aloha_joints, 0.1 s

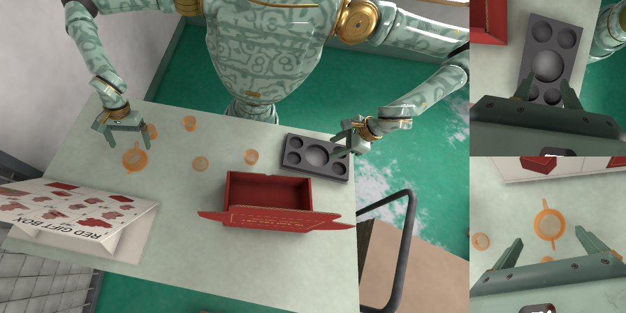R joints 88 75 -93 118 91 -75 57, 474 -350 96, 33 7 -94, 19 -98 0, 104. L joints 30 91 -39 133 116 -75 -31, 321 309 100, 1 -34 -94, -100 1 -1, 51. Torso joints 308. Base. Camera 754 41 771, -43 -7 -90, -22 97 4
[0.529, 1.588, -0.673, 2.327, 2.022, -1.313, -0.534, 0.46, 1.533, 1.312, -1.615, 2.052, 1.587, -1.307, 0.996, 0.95, 0.308, 0.000, 0.000, 0.000]

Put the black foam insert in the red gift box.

[0.522, 1.576, -0.680, 2.329, 2.000, -1.308, -0.525, 0.46, 1.520, 1.304, -1.618, 2.038, 1.573, -1.290, 0.988, 0.95, 0.308, 0.000, 0.000, 0.000]
